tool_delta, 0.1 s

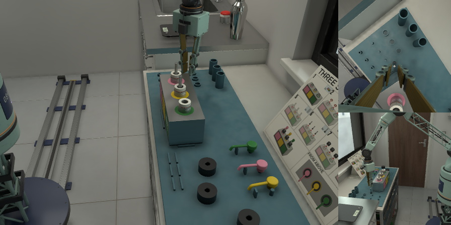R 82 598 1157, -1 100 -1, 80 0 -61, 25. Base. Camera 716, 0 58 81, 100 0 0

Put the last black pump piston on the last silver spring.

R500500506500501500500 B500500500
